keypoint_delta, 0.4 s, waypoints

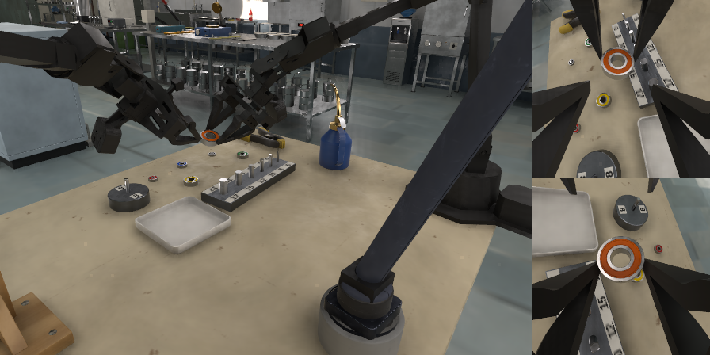R -97 249 721, -67 72 -18, -58 -35 73, 39. L -142 223 668, 43 66 61, 57 33 -75, 55. Camera 383, 1 43 90, 100 -2 0

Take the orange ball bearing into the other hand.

R500500500498499504503502497 L528524533491508500487500505
